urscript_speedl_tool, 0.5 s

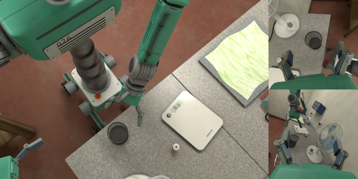R -257 721 14, 96 7 27, 27 -35 -90, 116. L -43 880 178, -31 76 -58, -88 0 48, 116. Camera 1917, 0 95 30, 100 0 0

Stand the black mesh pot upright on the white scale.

speedl(in_tool([0.001, -0.001, 0.001, 0.00, 0.00, 0.00]), a=5) # right
rq_move(0) # right
speedl(in_tool([0.008, 0.009, 0.024, 0.00, -0.01, -0.01]), a=5) # left
rq_move(0) # left
